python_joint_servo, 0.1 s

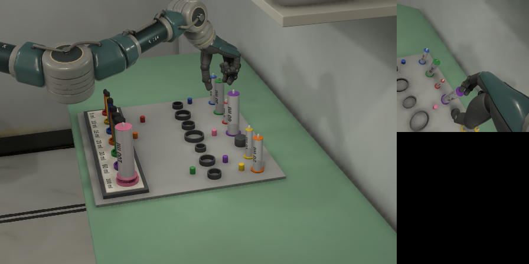R joints 82 25 -75 72 73 -62 9, 691 -8 164, 0 0 -100, 80 60 0, 43, tips 15 18 124, 24 76 125, 6 76 125, -10 40 66, -22 39 60. Torso joints 679. Camera 590 -1510 805, 3 89 -46, 100 -4 -2
arm.servo_j([1.423, 0.435, -1.303, 1.252, 1.280, -1.080, 0.154])
arm.gripper.move(0.043)
arm.move_thumb(0.015, 0.018, 0.124)
arm.move_index(0.024, 0.076, 0.125)
arm.move_middle(0.006, 0.076, 0.125)
arm.move_ring(-0.010, 0.040, 0.066)
arm.move_little(-0.022, 0.039, 0.060)
torso.move(0.679)

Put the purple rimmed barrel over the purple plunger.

arm.servo_j([1.423, 0.320, -1.294, 1.056, 1.288, -1.044, 0.063])
arm.move_thumb(0.015, 0.018, 0.125)
arm.move_little(-0.021, 0.039, 0.059)
